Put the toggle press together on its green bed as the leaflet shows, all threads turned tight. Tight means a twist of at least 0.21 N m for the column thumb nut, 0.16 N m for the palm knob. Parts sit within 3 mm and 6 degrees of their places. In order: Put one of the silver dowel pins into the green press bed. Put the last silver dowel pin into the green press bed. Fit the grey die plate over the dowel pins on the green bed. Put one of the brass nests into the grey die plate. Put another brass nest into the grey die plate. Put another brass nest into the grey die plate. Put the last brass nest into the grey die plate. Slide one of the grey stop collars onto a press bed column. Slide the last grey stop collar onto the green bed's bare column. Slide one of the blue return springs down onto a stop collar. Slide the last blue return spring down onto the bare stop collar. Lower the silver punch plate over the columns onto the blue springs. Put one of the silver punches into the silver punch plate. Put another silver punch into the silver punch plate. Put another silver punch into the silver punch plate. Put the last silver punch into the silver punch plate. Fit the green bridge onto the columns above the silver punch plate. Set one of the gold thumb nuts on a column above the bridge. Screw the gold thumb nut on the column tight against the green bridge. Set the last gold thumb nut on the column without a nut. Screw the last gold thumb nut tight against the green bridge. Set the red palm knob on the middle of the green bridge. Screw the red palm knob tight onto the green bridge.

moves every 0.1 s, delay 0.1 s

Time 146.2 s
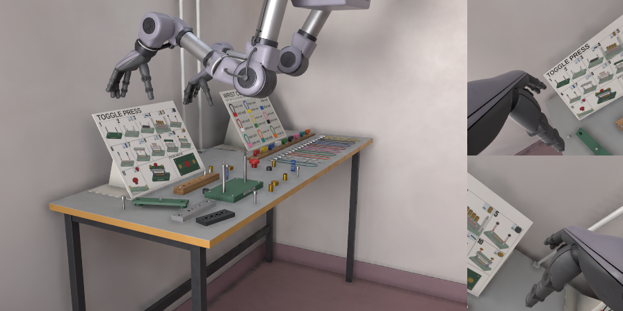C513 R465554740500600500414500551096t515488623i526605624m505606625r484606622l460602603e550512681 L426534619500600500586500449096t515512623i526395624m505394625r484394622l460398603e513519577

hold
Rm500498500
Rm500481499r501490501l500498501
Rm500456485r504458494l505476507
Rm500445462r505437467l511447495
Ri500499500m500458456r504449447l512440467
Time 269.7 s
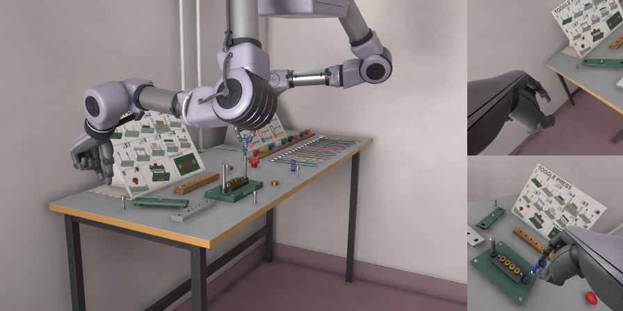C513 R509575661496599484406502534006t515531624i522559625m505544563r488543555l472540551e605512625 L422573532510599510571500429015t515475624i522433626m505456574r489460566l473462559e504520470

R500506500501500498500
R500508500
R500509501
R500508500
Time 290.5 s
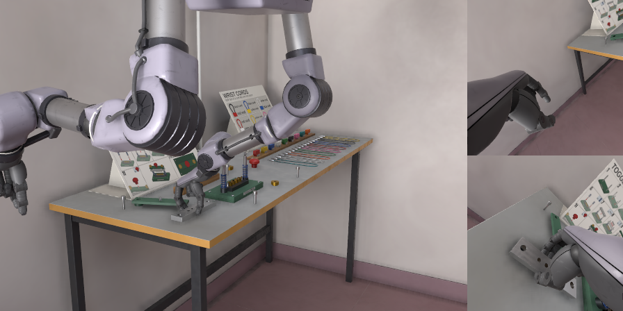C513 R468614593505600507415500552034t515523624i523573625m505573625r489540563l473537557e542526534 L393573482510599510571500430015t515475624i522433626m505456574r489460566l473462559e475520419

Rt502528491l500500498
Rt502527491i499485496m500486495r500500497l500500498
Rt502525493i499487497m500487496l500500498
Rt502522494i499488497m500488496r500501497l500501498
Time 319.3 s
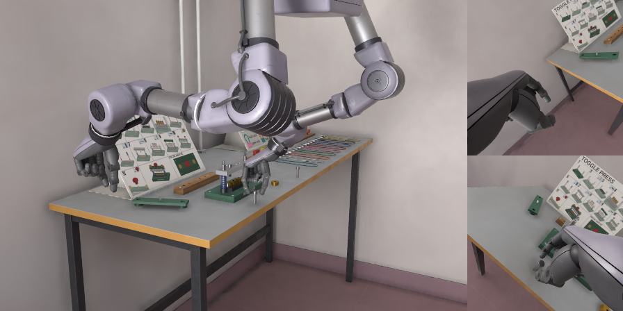C513 R516607616497600492406500535014t515526625i522566626m505543574r489540566l473537559e594520567 L428573518510599510571500430015t515475624i522433626m505456574r489460566l473462559e511520456

Rt500507500
Rt500506499i499494499
Rt501505499
Rt501509497i499492497m500500497r500500497l500500498
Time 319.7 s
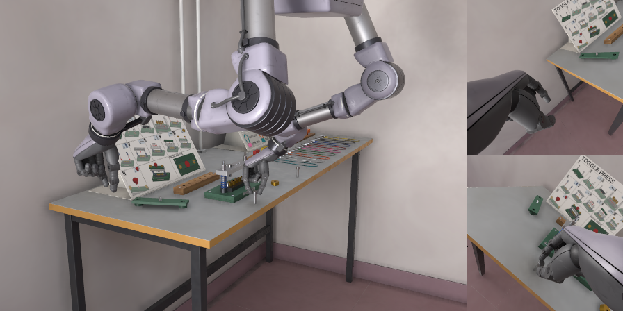C513 R516607616497600492406500535003t515534625i522559626m505543574r489540566l473537559e594520567 L428573518510599510571500430015t515475624i522433626m505456574r489460566l473462559e511520456

hold
Rm500500497r500500497l500500497
Rm500500497r500500497
Rm500500497r500500497l500500498
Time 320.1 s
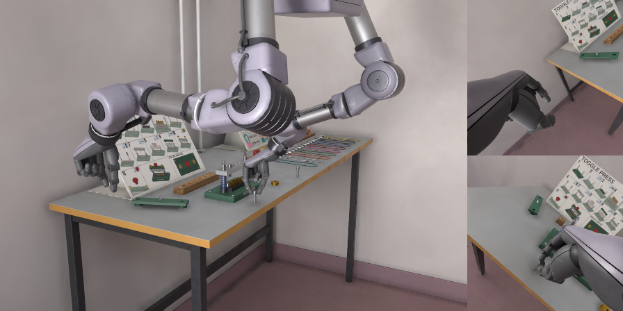C513 R516607616497600492406500535001t514536624i521559625m505543571r489540563l473537557e594520567 L428573518510599510571500430015t515475624i522433626m505456574r489460566l473462559e511520456

Rm500500497r500500497l500500498
R500498500
R500496500m500500497r500501498l500501498
R500494500
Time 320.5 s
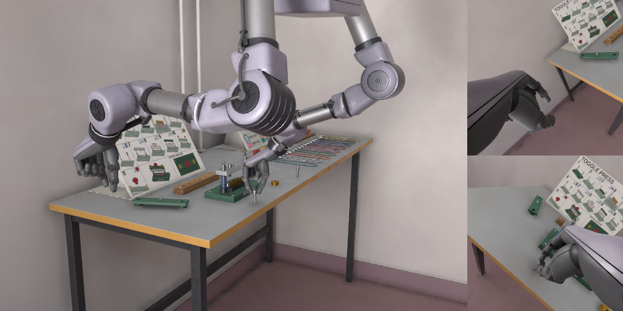C513 R516606616497600492406500535001t514536624i521559625m505543567r489540560l473537555e594520567 L428573518510599510571500430015t515475624i522433626m505456574r489460566l473462559e511520456

R500493500
R499489503499502500500m500501499r500501499l500501499
R495482509500504500500
R490475518500507500500
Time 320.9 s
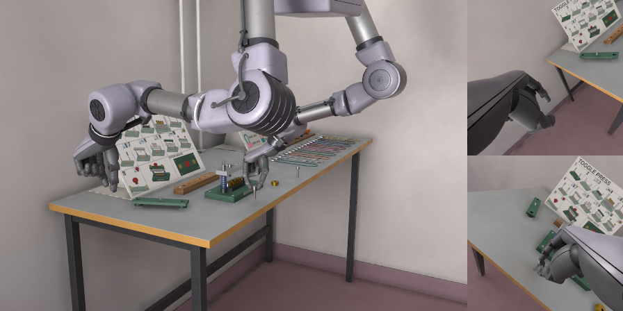C513 R516602617497600492407500537001t514536624i521559625m505544565r488542558l473539553e595519567 L428573518510599510571500430015t515475624i522433626m505456574r489460566l473462559e511520456

R484470525500509500500
R481469530500511500500
R480468532501513500500
R480469532501513500500
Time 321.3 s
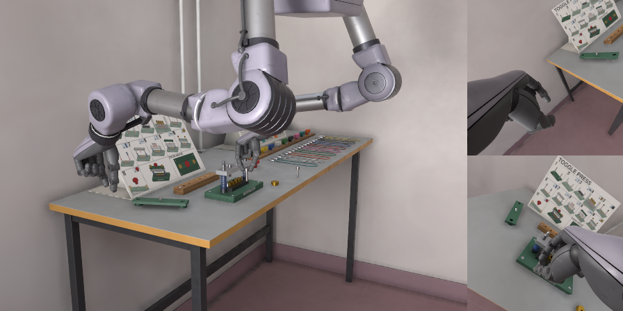C513 R509590628496600492413500549001t514536624i521559625m505544565r488542558l473539553e593521570 L428573518510599510571500430015t515475624i522433626m505456574r489460566l473462559e511520456

R480472531500512500500
R482478529500510499500
R486487524501507499500
R491497516501504500500
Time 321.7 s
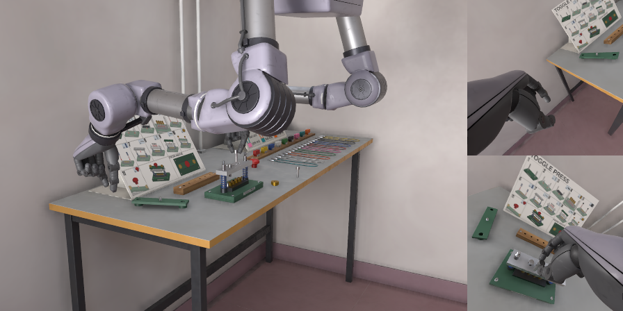C513 R501579641495600493422500563001t514536624i521559625m505544565r488542558l473539553e586525578 L428573518510599510571500430015t515475624i522433626m505456574r489460566l473462559e511520456

R496505507
R499508501
hold
R500502500t502506499i499493498l500501499
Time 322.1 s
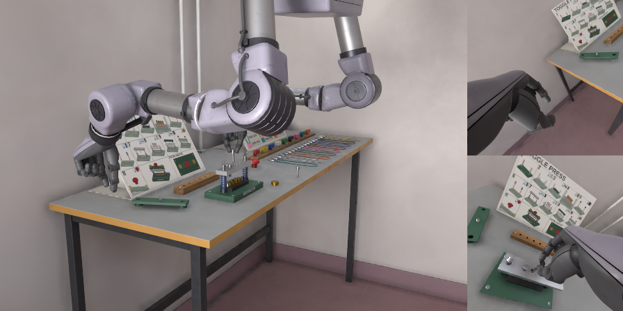C513 R499581644495600494424500565001t514536624i521559625m505544565r488542558l473539553e584527581 L428573518510599510571500430015t515475624i522433626m505456574r489460566l473462559e511520456

hold
hold
hold
hold
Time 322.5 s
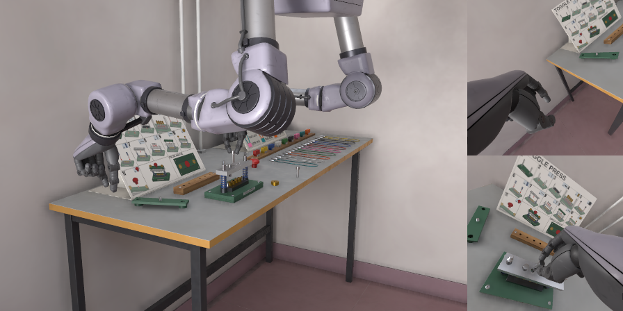C513 R500581644495600494424500565002t514535625i521558625m505544565r488542558l472540552e584527581 L428573518510599510571500430015t515475624i522433626m505456574r489460566l473462559e511520456

hold
R500503499
R500505498
R500505499
R500504501
R500503502
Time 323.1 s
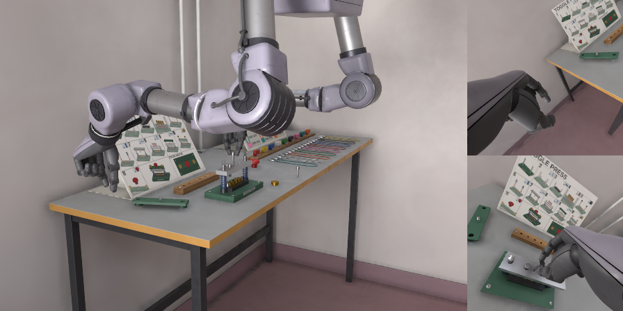C513 R500583644495600494424500565002t514535625i521558625m505544565r488542558l472540552e584527581 L428573518510599510571500430015t515475624i522433626m505456574r489460566l473462559e511520456

R500503501
R500503500
R500503500
hold
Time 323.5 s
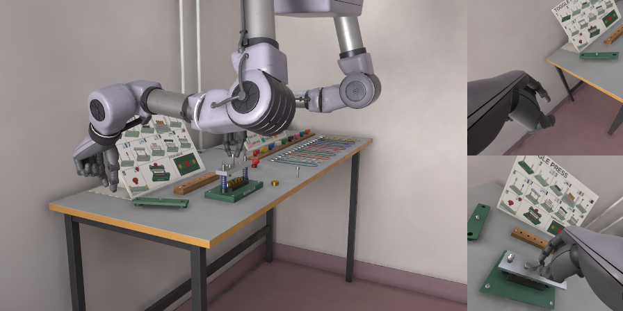C513 R500584644495600494424500565002t514535625i521558625m505544565r488542558l472540552e584527581 L428573518510599510571500430015t515475624i522433626m505456574r489460566l473462559e511520456

hold
hold
R500511500
R500521500
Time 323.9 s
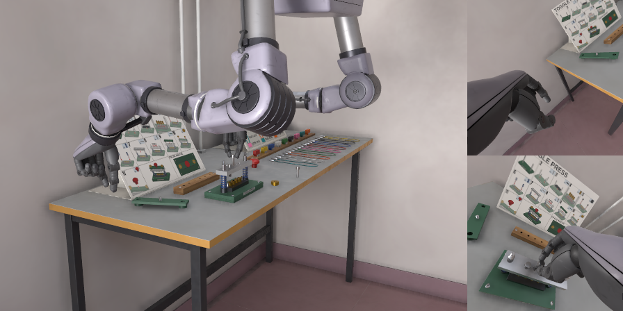C513 R500585644495600494424500565002t514535625i521558625m505544565r488542558l472540552e584527581 L428573518510599510571500430015t515475624i522433626m505456574r489460566l473462559e511520456

R500517499
R500508499t502507498
hold
hold
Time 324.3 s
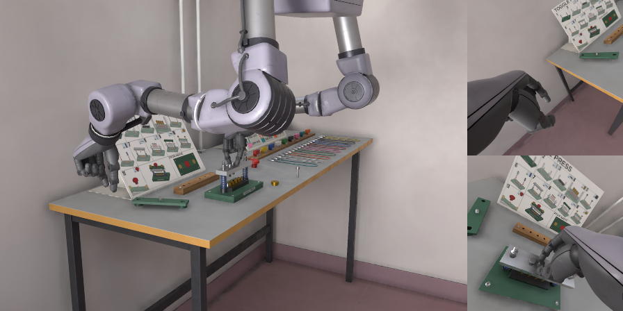C513 R500591644495600494424500565002t514535625i521558625m505544565r488542558l472540552e583527582 L428573518510599510571500430015t515475624i522433626m505456574r489460566l473462559e511520456

hold
R500500500t501504499i500496499
R500499500t500499500i500499500
Ri500501500
R500498500t500499500
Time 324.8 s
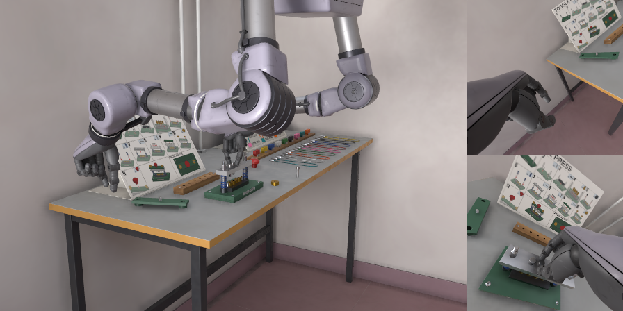C513 R499591644495600494424500565002t514535625i522559626m505544565r488542558l472540552e583527582 L428573518510599510571500430015t515475624i522433626m505456574r489460566l473462559e511520456

R500496500t500499500i500501500
R500494500i500501500
R500491500t500495500i500505500
R500490502t501493500i501506500m500499505r500499504l500499504
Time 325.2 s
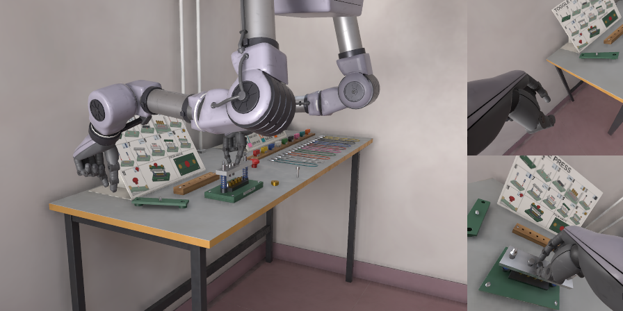C513 R499589644495600494424500565004t514533625i522560626m505544565r488542558l472540552e583527581 L428573518510599510571500430015t515475624i522433626m505456574r489460566l473462559e511520456

R499490512500499500500m500499507r500499505
R497491524500497499500m500499507r500499506l500499505
R496493538501495499500m500500505r500499504l500499504
R495496546502493499500r500499503l500499503
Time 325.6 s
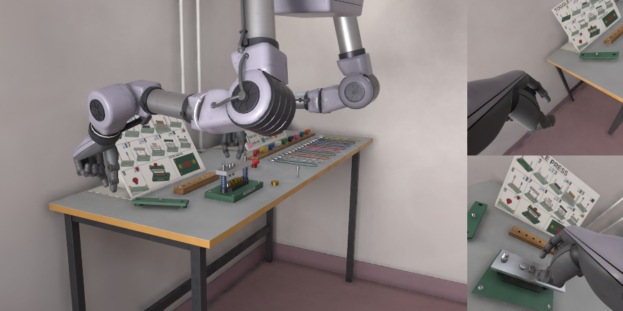C513 R499585649495600494422500563013t515526625i522566626m505543571r489541563l473539556e584527587 L428573518510599510571500430015t515475624i522433626m505456574r489460566l473462559e511520456

R495499550502492499500l500499502
R494500550501492499500r500500501
R494502549502492499500
R495504550502491500500
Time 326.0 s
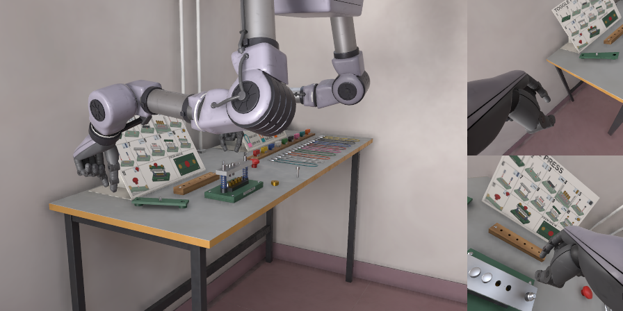C513 R497584669498600496416500554014t515526625i522566626m505543574r489540565l473538559e583526610 L428573518510599510571500430015t515475624i522433626m505456574r489460566l473462559e511520456

R495508548502491499500
R495512547502492499500
R495519542502493499500
R497525534502494500500
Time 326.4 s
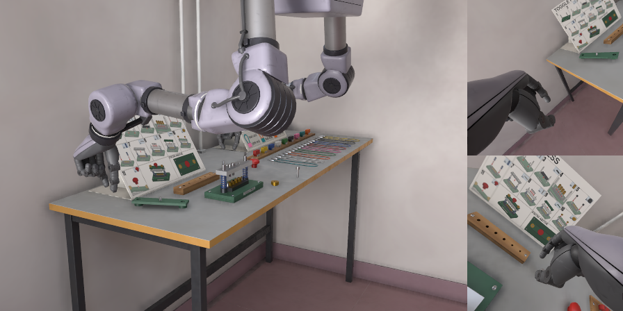C513 R495587688499600498410500544014t515526625i522566626m505543574r489540566l473538559e575522627 L429573518510599510571500430015t515475624i522433626m505456574r489460566l473462559e511520456

R498529522502495500500
R499526511501496499500
R500515503501498499500
R500505500
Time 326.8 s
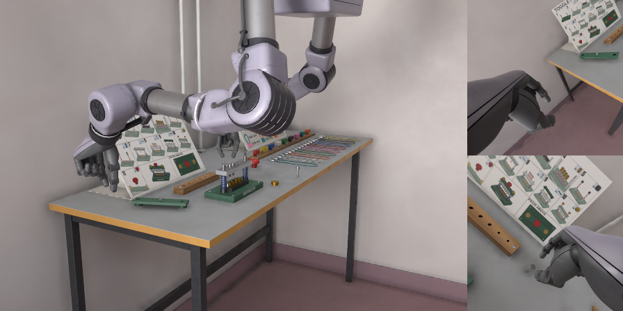C513 R494598701500600499407500536014t515526625i522566626m505543574r489540566l473538559e563520635 L428573518510599510571500430015t515475624i522433626m505456574r489460566l473462559e511520456

R500501499
hold
hold
hold
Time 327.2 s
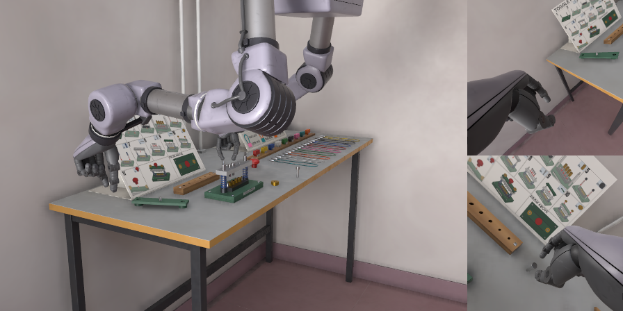C513 R494600701500600500406500535014t515526625i522566626m505543574r489540566l473538559e562520634 L428573518510599510571500430015t515475624i522433626m505456574r489460566l473462559e511520456

R499507499
R498513498
R498514498
R499511500
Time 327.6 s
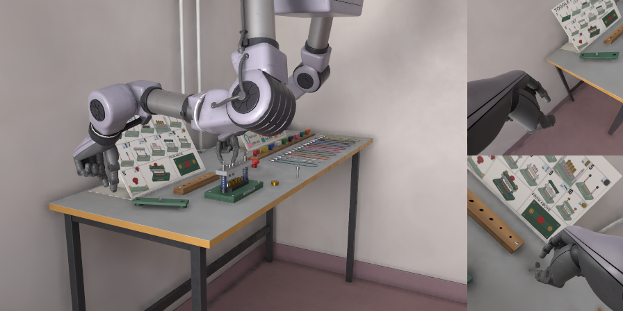C513 R494604700500600500406500535014t515526625i522566626m505543574r489540566l473538559e559520634 L428573518510599510571500430015t515475624i522433626m505456574r489460566l473462559e511520456

R499508500
R499504500
hold
hold
